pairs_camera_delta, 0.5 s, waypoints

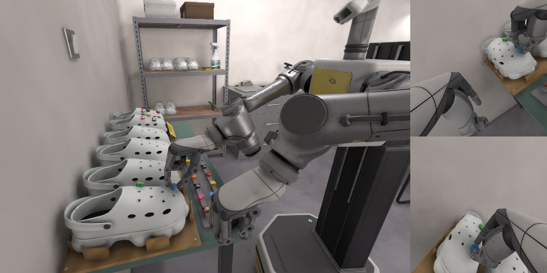R -80 121 532, -35 93 12, -90 -30 -30, 4, tips 16 36 134, 17 64 135, 7 49 68, -11 47 60. L 52 186 387, -1 92 38, 97 -9 24, 15, tips 15 -29 135, 17 -72 135, 7 -47 81, -11 -44 71. Camera 430, -1 -92 -39

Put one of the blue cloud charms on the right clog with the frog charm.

R: position x=-1 y=+3 z=+1 rotation rx=+0.0 ry=+0.0 rz=+0.1 grip=-4 thumb thumb_x=+0 thumb_y=+6 thumb_z=-2 index index_x=+0 index_y=-6 index_z=-2 middle middle_x=+0 middle_y=-1 middle_z=+1 ring ring_x=+0 ring_y=-1 ring_z=+1 | L: position x=+0 y=-1 z=+1 rotation rx=+0.3 ry=+0.8 rz=+0.4 grip=-1 thumb thumb_x=+0 thumb_y=+0 thumb_z=+0 index index_x=+0 index_y=+0 index_z=+0 middle middle_x=+0 middle_y=+1 middle_z=+0 ring ring_x=+0 ring_y=+1 ring_z=+0
